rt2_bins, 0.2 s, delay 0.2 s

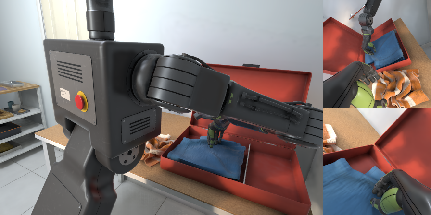R 497 -112 60, -1 1 -100, 82 57 0, 8, tips 15 35 125, 21 57 125, 4 58 125, -12 59 121, -27 61 109. L 314 149 193, 1 0 -100, -53 85 -1, 50, tips 15 -15 124, 21 -79 125, 4 -80 126, -13 -80 121, -28 -82 109. Base. Camera -256 -432 501, 73 61 -33, 65 -76 4

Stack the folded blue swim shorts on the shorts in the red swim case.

0 138 134 127 128 128 128 233 128 128 128 128 128 128 128 128 128 128 128 128 128 128 128 128 128 128 128 128 128 123 128 128 128 128 128 128 128 128 128 128 128 128 128 128 128 128 128 128
